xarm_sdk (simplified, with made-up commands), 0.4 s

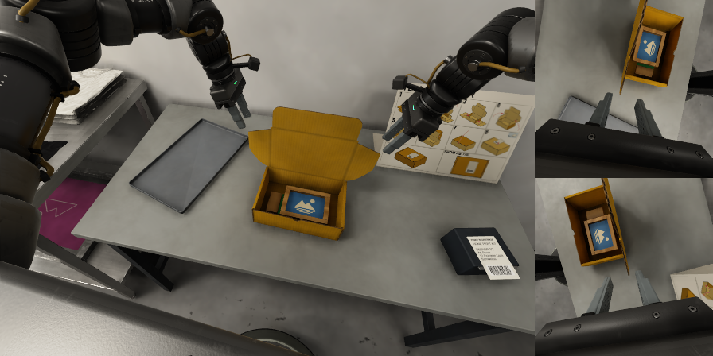R 654 -169 269, 0 34 -94, 100 -1 -1, 41. L 654 224 270, 0 -34 -94, -100 -1 1, 40. Base. Head 14 52. Camera 124 19 711, 60 15 -78, 25 -97 0
right.set_servo_cartesian([654.2, -169.1, 269.5, -179.6, -19.6, 89.2])
right.set_gripper_position(313)
left.set_servo_cartesian([654.0, 224.3, 269.6, 179.6, -19.7, -89.1])
left.set_gripper_position(309)
base.move(0.0, 0.0, 0.0)
head.move(14.4, 51.6)

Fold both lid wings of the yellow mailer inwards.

right.set_servo_cartesian([656.4, -150.4, 217.6, -180.0, -19.8, 89.6])
left.set_servo_cartesian([656.3, 205.1, 217.2, 179.8, -20.2, -90.0])
